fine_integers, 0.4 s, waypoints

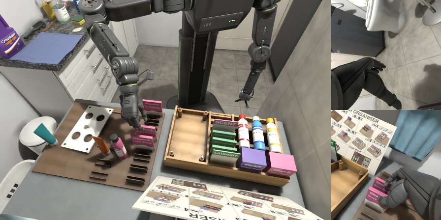R 478 -426 904, 19 29 -94, 90 -43 5, 17, tips 12 19 104, 13 60 105, 5 37 62, -8 34 56, -17 33 50. L 83 318 392, -47 -15 -87, 25 -97 3, 81, tips 13 10 103, 18 -89 104, 3 -90 105, -11 -90 102, -24 -88 86. Base. Camera 853 -417 1428, -62 12 -78, 24 97 -4
47783,-42599,90390,-24945,-15927,-4772,1721,1245,1869,10412,1278,5994,10537,545,3706,6196,-807,3401,5563,-1743,3327,5014,8328,31826,39189,29311,3553,-7627,8060,1264,1037,10329,1774,-8904,10425,332,-8954,10525,-1054,-9009,10211,-2366,-8788,8574,0,0,0

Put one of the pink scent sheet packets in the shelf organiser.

47671,-42544,88619,-24947,-15933,-4782,1677,1266,1907,10403,1266,6040,10535,542,3705,6203,-808,3401,5561,-1723,3328,5028,8364,31835,39157,29314,3551,-7604,8060,1263,1032,10331,1775,-8903,10426,331,-8953,10525,-1055,-9009,10211,-2367,-8788,8574,-18,43,-1
